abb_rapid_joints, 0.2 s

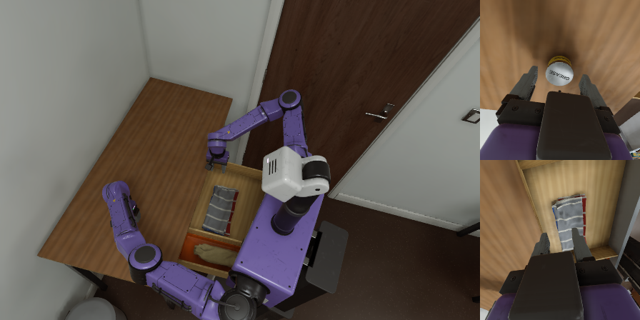R joints 126 68 31 123 69 78 -77, 383 -312 221, -9 -2 -100, -97 -21 10, 46. L joints 82 4 72 43 -57 -85 -14, 622 62 178, -1 0 -100, -98 -21 1, 85. Torso joints 843. Base. Camera 130 375 1365, 13 -56 -82, -90 -41 14
T_ROB_R: MoveAbsJ [125.7,67.8,30.8,122.5,68.7,78.4,-77.2], vmax, fine, tool0;
T_ROB_R: g_MoveTo 46.0;
T_ROB_L: MoveAbsJ [82.0,4.4,72.2,43.4,-56.9,-85.3,-14.5], vmax, fine, tool0;
T_ROB_L: g_MoveTo 84.7;
Set_torso [842.6];
Set_base [0.0,0.0,0.0];

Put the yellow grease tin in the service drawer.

T_ROB_L: MoveAbsJ [80.3,3.3,71.5,41.0,-57.7,-83.5,-16.3], vmax, fine, tool0;
Set_base [0.1,0.0,0.0];
